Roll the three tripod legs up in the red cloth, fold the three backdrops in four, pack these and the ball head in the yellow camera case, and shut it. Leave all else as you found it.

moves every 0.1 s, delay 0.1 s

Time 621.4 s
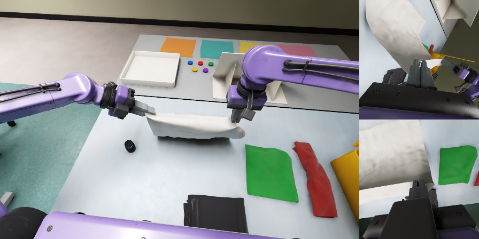C554 R550611326501600501599499489003e613539273 L481611333581558507557420518006e379558272 E506554

R497522464491500501500 L496522464499508502500
R497522464492500501500 L495521465499508502500
R497522464492500500500e506508499 L495522465499508502500
R497521465492500500500 L495521465499508502500
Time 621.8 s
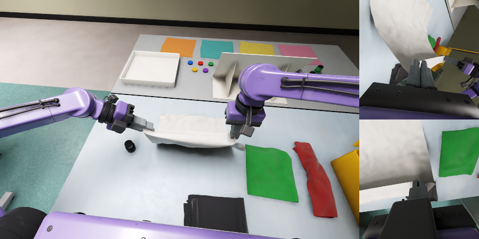C554 R549618314499600491599500489003e615541272 L480618321580560499559421514006e376563268 E506554

R497521464491500500500 L495521464499508502500
R497521464491500501500 L495521464498508502500
R497521464490500501500 L495521464498509503500
R498520464490500501500e504510502 L495521464498510503500
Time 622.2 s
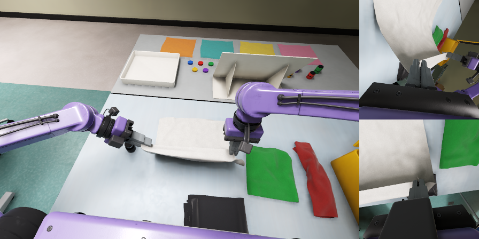C554 R548625303499598482599500489003e617543272 L478625310579561492561422510006e373570262 E506554

R498519466490500501500e504510503 L495520466499511504500
R498518468491500501500e503511503 L495518469499511503500
R498515473492500500500e501508504 L496515473499510503500
R499513477493499500500 L496512478499508503500
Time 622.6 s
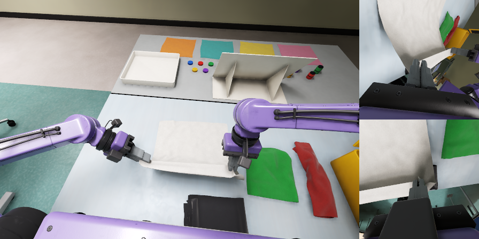C554 R546631292497596472599500489003e618547273 L477631299576563482564424504006e372574258 E506554

R500509484495499500500 L496509484499506502500
R500506489 L497507490
R501503494498500500500 L498504494
L498502498
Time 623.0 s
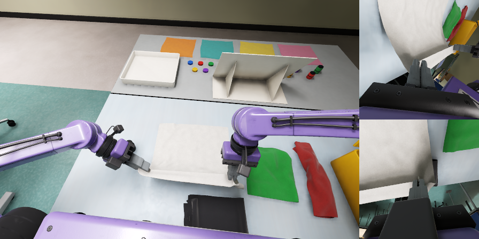C554 R546634286497594467599500489003e618548274 L477634293574564477566424501006e372576257 E506554

R502501500 L498500500500501501500
hold
hold
hold
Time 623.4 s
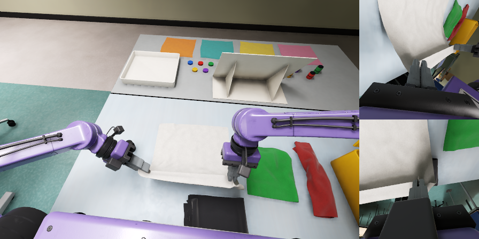C554 R546634286496594466599500489003e618549274 L477634293573564477566425500006e372576257 E506554

R501499503 L498500503
R502498505501499499500 L498499505500499501500
R502497510503499499500 L499497510501498501500
R503495514504499499500 L500495514501496501500
R503494520505499499500 L501494520501495501500
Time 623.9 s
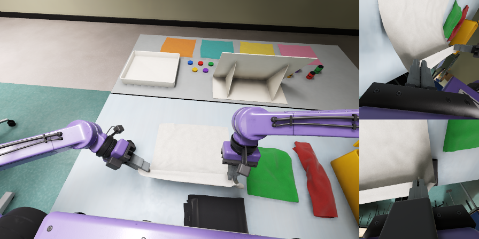C554 R546634287496594467599500489003e618548274 L477634294573564478566425501006e372575258 E506554

R504493525507499499500 L502494525501493500500
R504493530508499498500e497497502 L502494530501492500500
R504494533509499498500 L503494533501491500500
R504495535509499498500 L503495534501491501500
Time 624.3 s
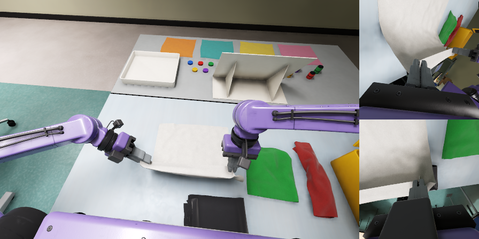C554 R547632294497596473599500489003e617547273 L478632301575564483566425505006e373571262 E506554

R504497535510499499500 L503496534501490501500
R504498535510499499500 L503498534502491501500
R504500535510499499500e496501505 L503500534502491500500
R504502535509500499500e496503506 L504503534502492501500
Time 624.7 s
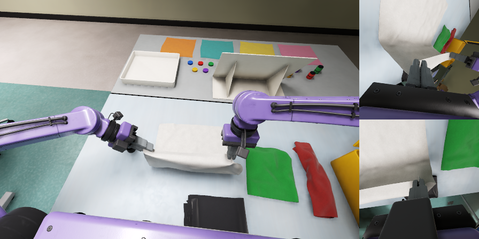C554 R548631304499599483600500490003e616546274 L479631311575565491566425511006e375565268 E506554

R504505535509500499500e496505507 L504505535503493501500
R504509535509500499500e495506508 L504508535503494501500
R504511534509500499500e495507509 L503510534503494501500
R504513534509500499500e495507509 L503512534503494501500
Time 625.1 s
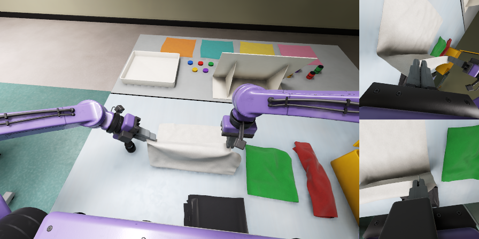C554 R549632314500600491600500490003e615547277 L480632320575566498565426514006e379561275 E506554

R504514533509500499500e495509510 L503514533503494502500
R504516533509500499500 L503515533503494502500
R504516532509500499500 L504515532503494502500
R504516531508500499500 L504515531502494501500
